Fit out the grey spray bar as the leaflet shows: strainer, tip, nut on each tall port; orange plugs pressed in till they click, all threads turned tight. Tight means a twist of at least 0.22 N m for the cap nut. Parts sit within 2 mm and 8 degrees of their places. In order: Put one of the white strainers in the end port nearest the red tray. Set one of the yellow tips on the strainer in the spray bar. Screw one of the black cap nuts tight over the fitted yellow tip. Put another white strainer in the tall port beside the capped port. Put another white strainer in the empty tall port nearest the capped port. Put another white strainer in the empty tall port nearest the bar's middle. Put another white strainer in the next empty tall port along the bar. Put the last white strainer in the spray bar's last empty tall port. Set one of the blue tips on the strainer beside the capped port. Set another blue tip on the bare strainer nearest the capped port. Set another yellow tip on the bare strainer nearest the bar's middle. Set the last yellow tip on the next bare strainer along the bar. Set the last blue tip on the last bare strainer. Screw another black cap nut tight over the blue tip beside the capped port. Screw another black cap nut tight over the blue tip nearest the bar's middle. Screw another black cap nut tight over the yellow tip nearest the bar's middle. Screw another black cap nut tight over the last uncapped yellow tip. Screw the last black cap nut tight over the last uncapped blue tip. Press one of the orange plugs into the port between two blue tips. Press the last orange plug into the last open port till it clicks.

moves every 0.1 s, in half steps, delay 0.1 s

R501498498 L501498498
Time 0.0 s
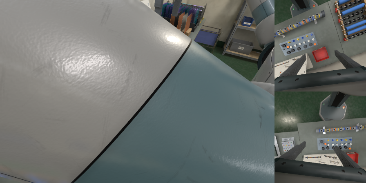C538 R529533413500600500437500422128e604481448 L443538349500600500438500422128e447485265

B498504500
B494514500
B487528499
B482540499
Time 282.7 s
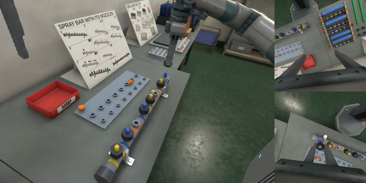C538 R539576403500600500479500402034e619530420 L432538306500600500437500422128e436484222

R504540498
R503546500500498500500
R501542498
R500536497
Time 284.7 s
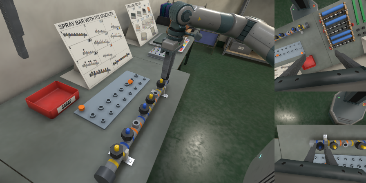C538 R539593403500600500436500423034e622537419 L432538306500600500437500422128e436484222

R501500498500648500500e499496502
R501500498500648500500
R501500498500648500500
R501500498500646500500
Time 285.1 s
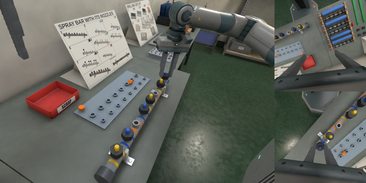C538 R539593403500600500400500495034e622537419 L432538306500600500437500422128e436485223

R503500500500646500500
R503500500500646500500e497496500
R503500500500646500500
R503500500500646500500
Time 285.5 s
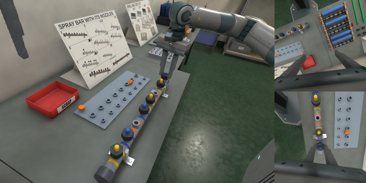C538 R539593403500600500429500571034e622537419 L432538306500600500437500422128e436485223

R503500500498646499500
R504500498497646500500e497494500
R504500498499646502500
R504500498499646502500
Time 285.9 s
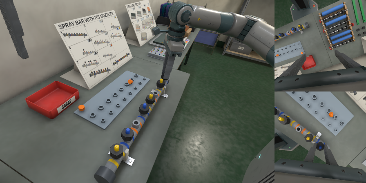C538 R539593403500600500505500600034e622536419 L432538306500600500437500422128e436485222

R504498498497646500500
R502498497497644500500
R502498497499644502500
R502498497499646502500e499496502
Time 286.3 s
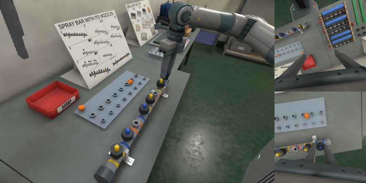C538 R539593403500600500577500564034e622536419 L432538306500600500437500422128e436485222

R502498497499646502500
R502498497499646502500
R502498497499642502500
R502498497499624502500
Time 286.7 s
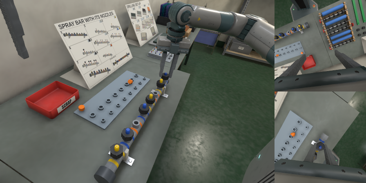C538 R539593403500600500599500487034e622535419 L432538307500600500437500422128e436485222

R502498497500598500500
R502498497500566500500e496496502
R502498497500540500512
R502498497500520500500
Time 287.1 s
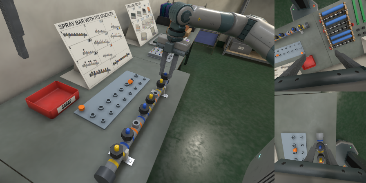C538 R539593403500600500578500438035e622536419 L432538307500600500437500422128e436485222

hold
hold
R498498499500494500500
R498496499500454500500
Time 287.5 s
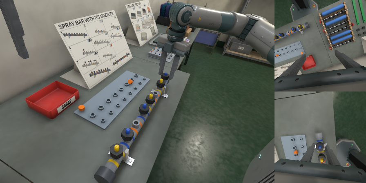C538 R540593403500600500575500433046e622535419 L432538306500600500437500422128e436485222

R500496497500408500500
R501498498500374500500
R501498498500360500500e498500503
R501498498500356500500
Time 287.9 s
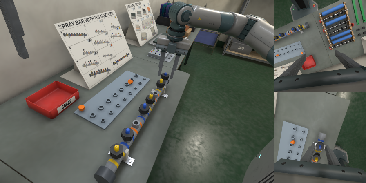C538 R539593403500600500597500477046e622536419 L432538306500600500437500422128e436485222

R501498498502354501500
R501498498502354501500
R501498498500354500500
R501498498500354500500e499498502
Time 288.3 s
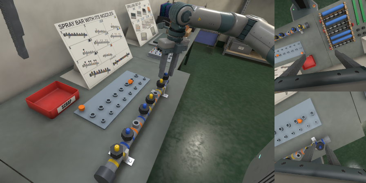C538 R539593403500600500583500556046e622536419 L432538306500600500437500422128e436485222

R500498497500354500500
R500498497500354500500
R500498497500352500500
R501498498500352500500
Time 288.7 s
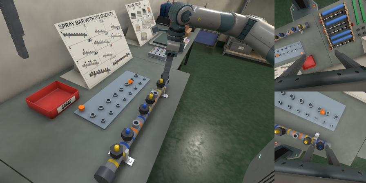C538 R539593403500600500514500599046e622536419 L432538306500600500437500422128e436485222

R501498498500354500500e502504501
R501498498500354500500
R501498498500354500500
R500498497500354500500e499498502
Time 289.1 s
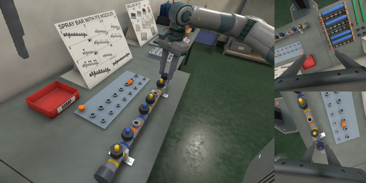C538 R539593403500600500435500576046e622537419 L432538306500600500437500422128e436485222

R500498497500354500500
R501498498500354500500
R501498498500354500500
R501498498500354500500
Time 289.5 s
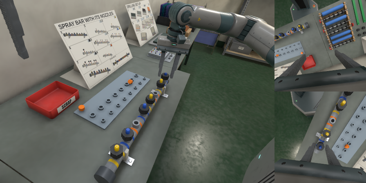C538 R539593403500600500400500503046e622536419 L432538306500600500437500422128e436485222

R501498498500352500500
R500498497500352500500e499498502
R501498498500356500500
R501496498500376500500
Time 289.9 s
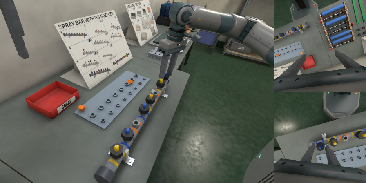C538 R539593403500600500431500428046e622537419 L432538307500600500437500422128e436485222

R501498498500402500500
R500502497500434500500
R500506497502460501500
R500504497502480501500
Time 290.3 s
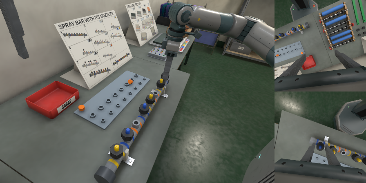C538 R539594403500600499480499402046e622538419 L432538306500600500437500422128e436485222

hold
hold
R501498498500500500460
R501498498500500500460
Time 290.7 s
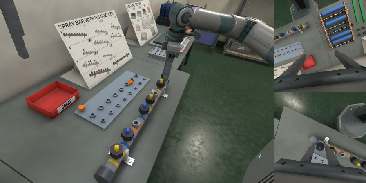C538 R539594403500600500484500401044e622538419 L432538306500600500437500422128e436485222

R501498498500500500466
hold
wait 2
R501498498500546500500
R501498498500592500500
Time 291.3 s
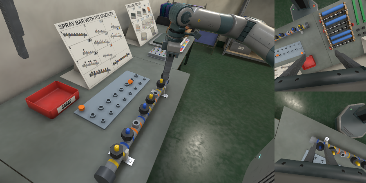C538 R539594403500600500483500402034e622538419 L432538306500600500437500422128e436485222

R501498498500628500500e494496501
R501498498500640500500
R501498498500644500500
R501498498500646500500
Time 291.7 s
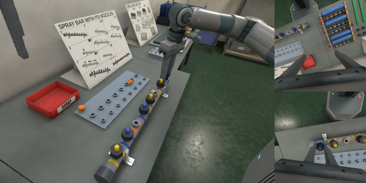C538 R539594403500600500424500435034e622537419 L432538306500600500437500422128e436485223

R501498498498646499500
R501498498498646499500e494496501
R501498498500646500500
R501498498500646500500
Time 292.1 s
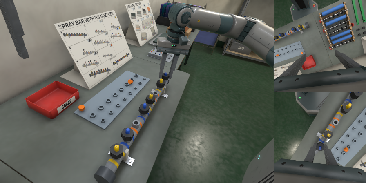C538 R539594403500600500401500513034e622538419 L432538306500600500437500422128e436485223

R501498498500646500500
R501498498500646500500
R501498498500644500500e499494502
R501496498500644500500
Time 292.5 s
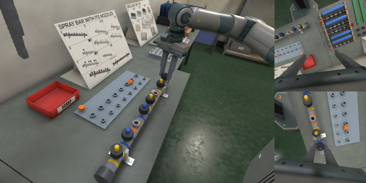C538 R539594403500600500442500582034e622537419 L432538306500600500437500422128e436484222

R501496498500646500500
R501496498500646500500
R501496498500646500500
R501496498500646500500
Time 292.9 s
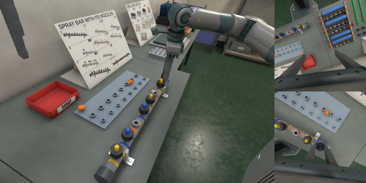C538 R539594403500600500521500598034e622537419 L432538307500600500437500422128e436485222

R501496498500646500500e502498501
R501496498500646500500
R501496498500646500500
R501496498500646500500e494494501
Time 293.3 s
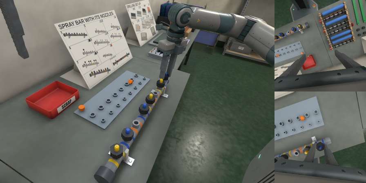C538 R539594403500600500586500550034e622537419 L432538307500600500437500422128e436485222

R501496498500646500500
R501496498500642500500
R501496498500622500500
R501496498500598500500
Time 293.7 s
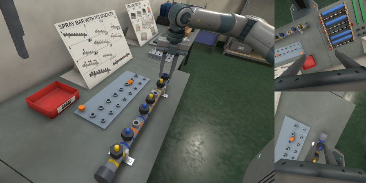C538 R539595403500600500596500471034e622536419 L432538306500600500437500422128e436485222

R500494497500566500500
R500494497500540500512
R500494497500520500500
hold
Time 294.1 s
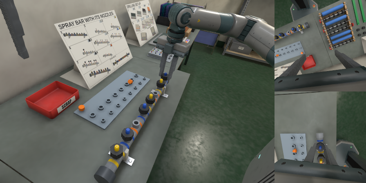C538 R539594403500600500579500438045e622536419 L432538307500600500437500422128e436485222

hold
R501500498500494500500
R501500498500454500500
R501498498500408500500e499494502
